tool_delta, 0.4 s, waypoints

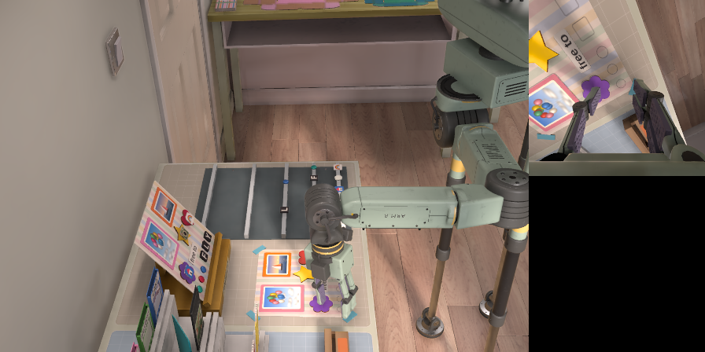R 91 1003 901, 9 99 -6, 83 -11 -54, 52. Base. Camera 1031, -3 60 80, 100 6 0

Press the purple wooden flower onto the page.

R500498512499500500500 B500500500
